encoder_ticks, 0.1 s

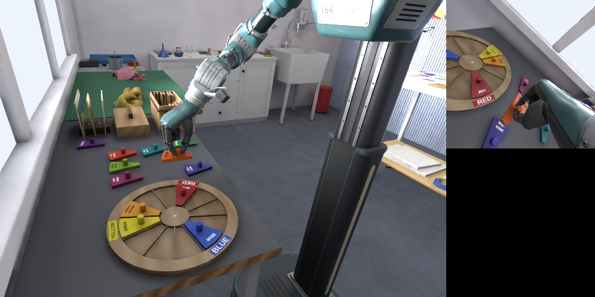R joints -1 52 -39 122 8 -59 55, 396 -178 79, 0 1 -100, 100 7 0, 2, tips 15 34 125, 17 58 126, 7 44 65, -10 40 58, -21 40 52. Torso joints 842. Base. Camera 573 451 425, -40 -79 -46, -90 42 6
2039,2645,1606,3437,2142,1376,2670,2,15,34,125,17,58,126,7,44,65,-10,40,58,-21,40,52,842,0,0,2048

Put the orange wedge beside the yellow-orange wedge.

2109,2445,1592,3374,2022,1175,2740,0,16,44,122,18,47,122,7,44,64,-10,41,57,-21,41,52,842,0,0,2048
